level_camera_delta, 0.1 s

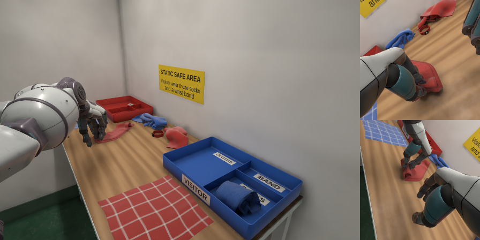R -369 381 755, 0 100 1, 17 0 99, 42, tips 21 26 153, 30 89 155, 6 89 155. L -429 422 938, -5 100 -4, -85 -7 -52, 2, tips 21 -41 154, 30 -62 155, 6 -64 153. Base. Camera 477, 0 36 93, 100 -1 0

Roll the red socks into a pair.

R500500500500500500501t500500500i500501500m500499500 L503497502497499505498t504462485i498523490m501507496 B500500500
